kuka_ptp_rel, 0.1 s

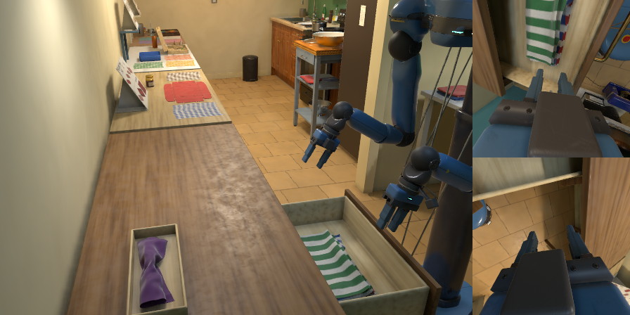R joints -6 -15 136 -3 -94 -84, 418 -191 871, 47 0 -88, 88 -1 47, 60. L joints 7 -23 141 3 -97 -97, 352 240 856, 37 0 -93, -93 0 -37, 33. Torso joints 630. Base. Camera 973 1110 1540, -17 -89 -42, -98 20 -2

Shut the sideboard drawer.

L: PTP_REL {A1 -3.01, A2 -3.10, A3 0.35, A4 -1.21, A5 3.38, A6 2.72}
